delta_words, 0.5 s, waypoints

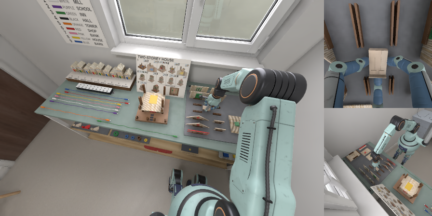R 358 704 455, 0 100 0, 68 0 73, 36, tips 0 -27 146, 23 14 146, -21 12 145. Base. Camera 1478, 0 84 54, 100 0 0

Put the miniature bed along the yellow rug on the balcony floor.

R left 50 up 110 ccw 6 close 15t500505499i495494497m503498499 B500500500
